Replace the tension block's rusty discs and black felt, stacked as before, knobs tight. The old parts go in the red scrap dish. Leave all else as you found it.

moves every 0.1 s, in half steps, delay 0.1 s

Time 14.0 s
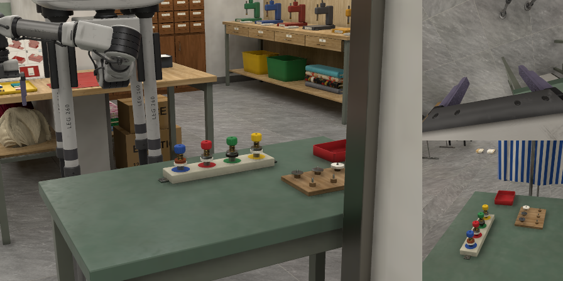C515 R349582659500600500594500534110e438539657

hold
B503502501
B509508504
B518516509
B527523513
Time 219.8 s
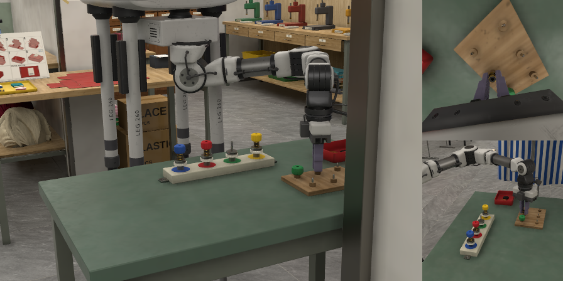C515 R564617605500600500496500400015e570560696

hold
R500500500500500500495
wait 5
R500490500
R500476500
R494452503
R481436507
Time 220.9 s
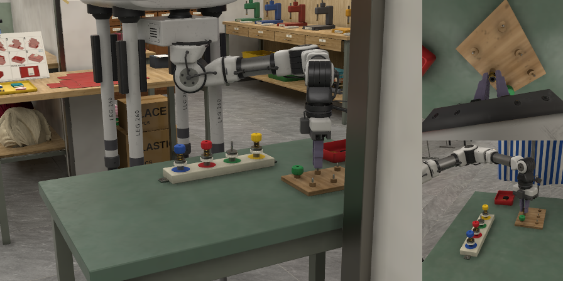C515 R564613605500600500496500400015e570559696

R456434517e498474513
R431446530e500476520
R413468539e500478520
R403488543e500484517
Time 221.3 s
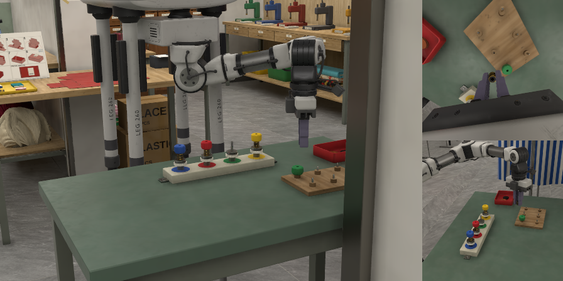C515 R553601609500600499496499400015e569553698

R397498543e500490511
R397500543e498492504
R397500543
R399502542
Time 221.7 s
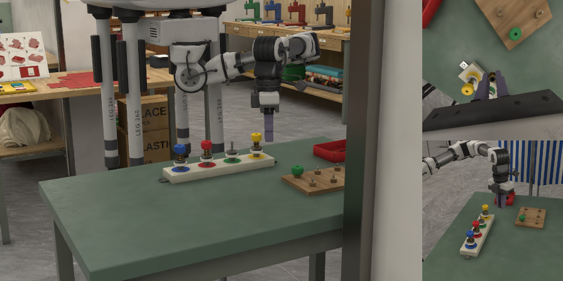C515 R532600619501600500496500400015e569550701

R406502540
R417502535
R444504523
R471506511
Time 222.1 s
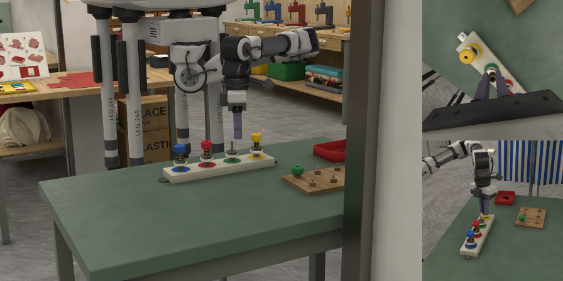C515 R513600626501600500496500400015e568547699

R489506505
R494504503
hold
hold
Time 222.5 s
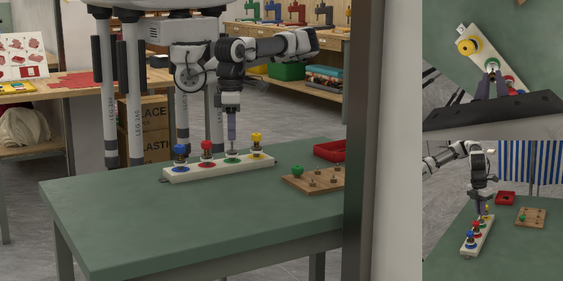C515 R511601627500600500496500400015e568546698

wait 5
R500502500
R499506501
R499512501
R500516500
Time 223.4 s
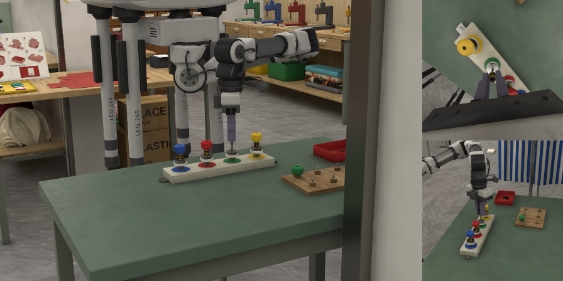C515 R511602628500600500496500400015e568547698

R500520500
R500524500
R500524500
R500520500
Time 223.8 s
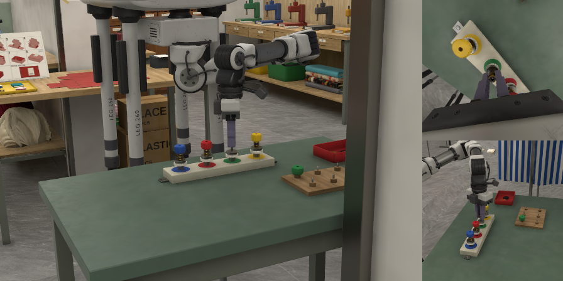C515 R511606628500600500496500400015e568548698

R500524500
R500526500501500501510
hold
hold
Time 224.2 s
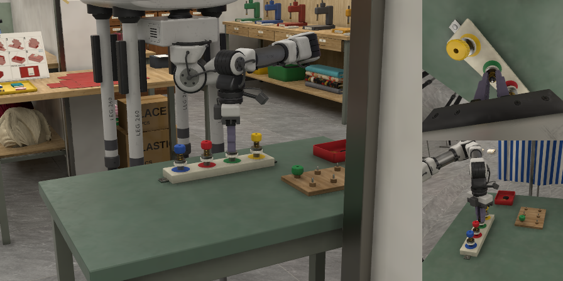C515 R511609627500600500496500400015e569550698

hold
hold
hold
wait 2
R500490500500496500500
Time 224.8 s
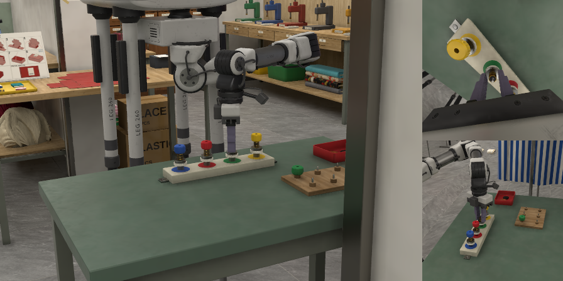C515 R511609628500600500496500400025e569550698

R500478500500488500500
R501462499500482500500
R504454496500478500514e494478503
R517464486500474500500e496484501
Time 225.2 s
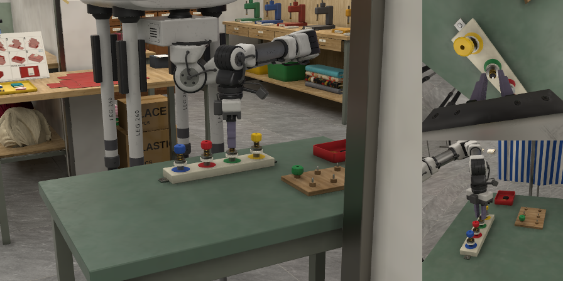C515 R511605628500600500503500400025e568547698

R534482475500474500500e499494501
R556496460500474500500
R573500446500474500500
R583500440500474500500
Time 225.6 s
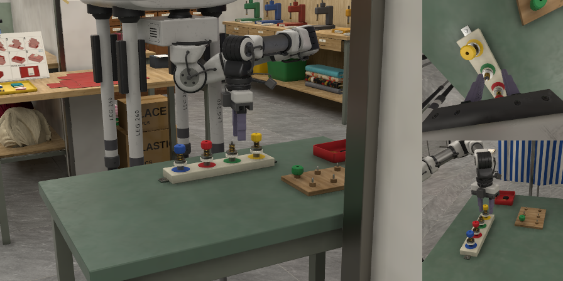C515 R518600623500600500522500403039e568545699

R585502438500474500500
R586508437499474499500
R585516438499474499500
R579536444499474499500
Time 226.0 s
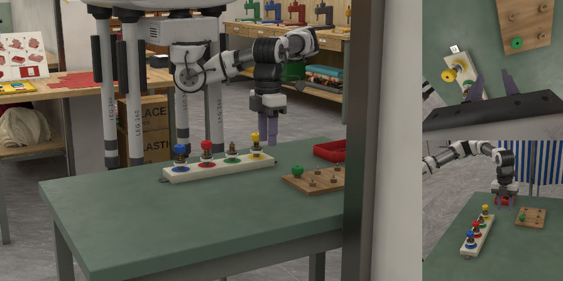C515 R536600609499600500541500409039e567546695

R567554452499476499500
R545548468500480500500
R522530482500484500500
R509512492
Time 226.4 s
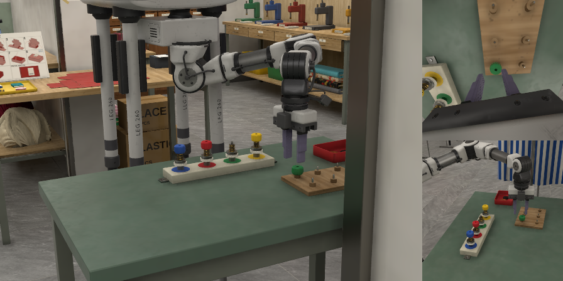C515 R549609600499600500556501417039e567551689

R503506497
hold
R500502500
hold
